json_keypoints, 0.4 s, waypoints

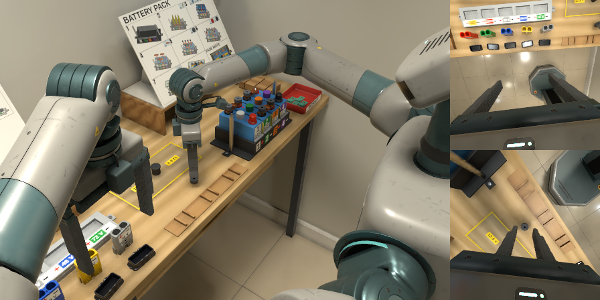R 609 -126 59, -1 -1 -100, -63 78 0, 42. L 451 288 292, 0 0 -100, 0 -100 0, 128. Base. Camera 81 565 803, 41 -67 -62, -85 -53 0
{"right": {"points": [609.9, -125.5, 179.1, 628.6, -150.5, 59.2, 589.5, -102.3, 59.1]}, "left": {"points": [451.1, 288.2, 411.6, 451.0, 214.0, 291.7, 451.0, 362.0, 291.5]}, "base": [0.0, 0.0, 0.000]}

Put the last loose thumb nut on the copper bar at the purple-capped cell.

{"right": {"points": [610.1, -126.4, 137.8, 629.0, -151.3, 17.9, 589.9, -103.0, 17.8]}, "left": {"points": [451.4, 288.0, 411.4, 451.3, 213.9, 291.4, 451.3, 361.9, 291.3]}, "base": [0.0, -0.2, 0.000]}
